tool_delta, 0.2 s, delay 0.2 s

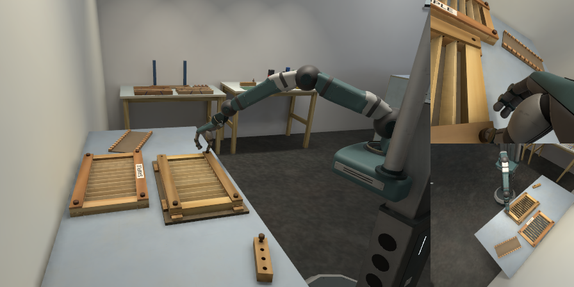R -30 540 1288, 1 100 0, -91 1 41, 27, tips 14 26 124, 24 68 125, 6 68 126. Base. Camera 617, 2 37 93, 100 -5 0

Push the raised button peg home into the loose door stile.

R512488490499500498498t501502500i500500500m500500500 B500500500
